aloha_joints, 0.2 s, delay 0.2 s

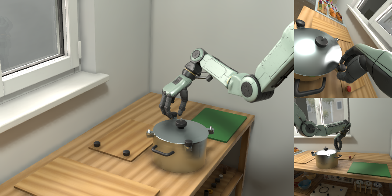R joints 13 29 71 37 -94 -80, 659 -6 938, 1 0 -100, 32 95 1, 32, tips 20 30 149, 31 81 150, 8 82 149, -13 48 79. Torso joints 770. Base. Camera -448 1210 1662, 67 -64 -37, -68 -73 2
[0.228, 0.500, 1.240, 0.649, -1.639, -1.397, 0.28, 0.020, 0.030, 0.149, 0.031, 0.081, 0.150, 0.008, 0.082, 0.149, -0.013, 0.048, 0.079, 0.770, 0.000, 0.000, 0.000]

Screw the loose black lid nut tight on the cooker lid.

[0.191, 0.721, 0.853, 0.605, -1.824, -1.926, 0.27, 0.020, 0.031, 0.149, 0.031, 0.081, 0.150, 0.008, 0.082, 0.149, -0.013, 0.048, 0.079, 0.770, 0.000, 0.000, 0.000]
